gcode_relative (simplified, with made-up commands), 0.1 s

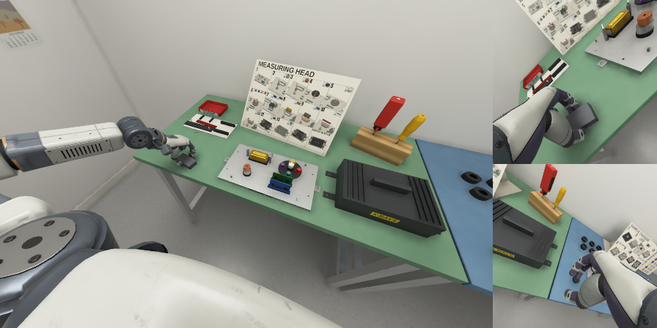R 395 -456 188, 0 0 -100, 98 -21 0, 28, tips 15 26 125, 24 68 125, 7 68 125, -10 40 66, -21 40 59. L 439 429 19, 0 0 -100, -98 21 0, 35, tips 15 -21 124, 24 -71 125, 6 -71 125, -10 -40 63, -21 -39 57. Base. Head 23 49. Camera 122 30 507, 60 26 -76, 39 -92 0

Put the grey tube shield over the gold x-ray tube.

T1 G91 G1 X0.0 Y0.0 Z0.0 A0.0 B0.0 C0.0 S27.6
T2 G91 G1 X-0.2 Y0.0 Z4.0 A0.0 B0.0 C0.0 S19.7
T2 M100 (index) -0.2 1.5 -0.1
T2 M100 (middle) 0.0 1.7 0.5
T2 M100 (ring) 0.0 0.0 -2.2
